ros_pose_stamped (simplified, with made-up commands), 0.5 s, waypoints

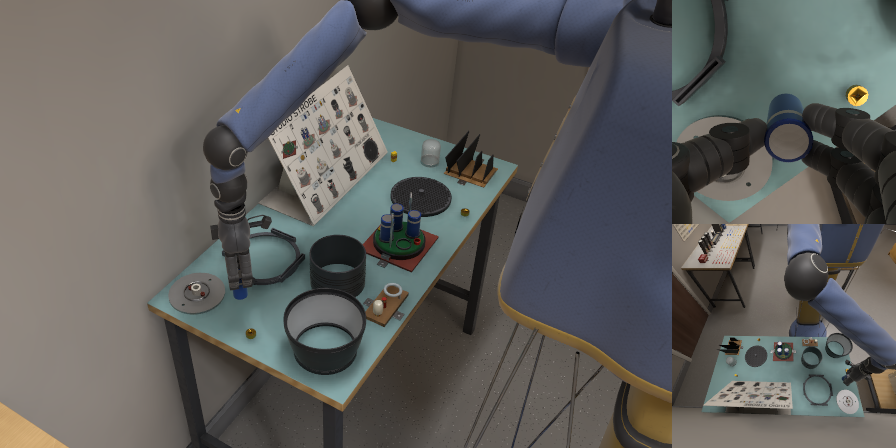R 789 75 884, 1 0 -100, -70 71 -1, 23, tips 0 -23 176, 15 23 178, -15 24 178. Base. Camera -36 996 2070, 40 -65 -65, -85 -52 0
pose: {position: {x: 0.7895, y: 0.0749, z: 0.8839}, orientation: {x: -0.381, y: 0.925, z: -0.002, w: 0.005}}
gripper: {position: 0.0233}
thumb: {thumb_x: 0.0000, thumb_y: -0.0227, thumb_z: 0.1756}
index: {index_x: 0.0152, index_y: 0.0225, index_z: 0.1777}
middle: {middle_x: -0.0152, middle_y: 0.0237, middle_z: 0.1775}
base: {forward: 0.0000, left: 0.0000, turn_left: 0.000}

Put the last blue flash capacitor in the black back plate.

pose: {position: {x: 0.7268, y: -0.0265, z: 0.9354}, orientation: {x: -0.381, y: 0.924, z: 0.002, w: 0.001}}
gripper: {position: 0.0081}
thumb: {thumb_x: 0.0000, thumb_y: 0.0073, thumb_z: 0.1616}
index: {index_x: 0.0152, index_y: -0.0026, index_z: 0.1677}
middle: {middle_x: -0.0152, middle_y: -0.0004, middle_z: 0.1675}
